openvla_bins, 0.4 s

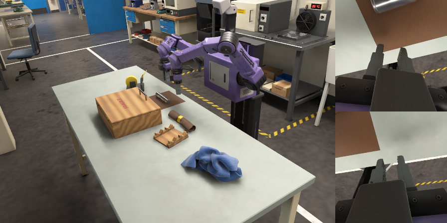R -7 -219 1822, 8 87 48, -50 -38 77, 24. L 66 -126 1661, 8 87 49, -4 -48 87, 29. Base. Camera 1644, -8 -87 -48

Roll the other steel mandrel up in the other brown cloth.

134 142 123 128 128 128 66 143 134 132 124 82 103 70 128 128 128
